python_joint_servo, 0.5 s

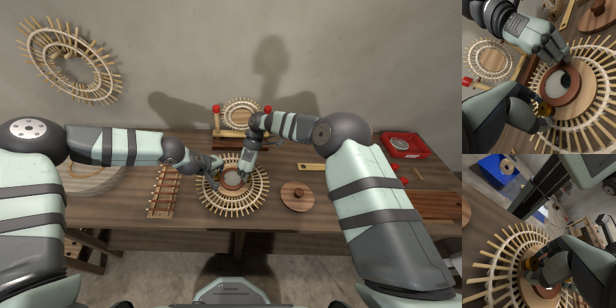R joints 107 -1 20 60 -17 -77 -126, 496 -60 78, 0 0 -100, -90 44 0, 19, tips 12 17 104, 12 62 106, 5 36 62, -9 34 55. L joints 109 27 56 110 36 19 -45, 499 53 76, -2 0 -100, -84 54 1, 19, tips 13 -17 104, 13 -61 105, 5 -36 62, -9 -34 55. Torso joints 770. Base. Head 0 50. Camera 133 1 648, 63 0 -77, 0 -100 0
right.servo_j([1.875, -0.026, 0.341, 1.052, -0.290, -1.352, -2.205])
right.gripper.move(0.019)
right.move_thumb(0.012, 0.017, 0.104)
right.move_index(0.012, 0.062, 0.106)
right.move_middle(0.005, 0.036, 0.062)
right.move_ring(-0.009, 0.034, 0.055)
left.servo_j([1.896, 0.474, 0.976, 1.925, 0.621, 0.338, -0.791])
left.gripper.move(0.019)
left.move_thumb(0.013, -0.017, 0.104)
left.move_index(0.013, -0.061, 0.105)
left.move_middle(0.005, -0.036, 0.062)
left.move_ring(-0.009, -0.034, 0.055)
torso.move(0.770)
base.move(0.000, 0.000, 0.000)
head.move(-0.001, 0.879)

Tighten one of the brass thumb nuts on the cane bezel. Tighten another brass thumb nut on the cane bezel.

right.servo_j([1.834, -0.157, 0.227, 0.912, -0.417, -1.530, -2.395])
right.move_middle(0.005, 0.037, 0.061)
left.servo_j([1.905, 0.331, 1.011, 1.933, 0.898, 0.484, -0.252])
left.gripper.move(0.020)
left.move_thumb(0.012, -0.017, 0.104)
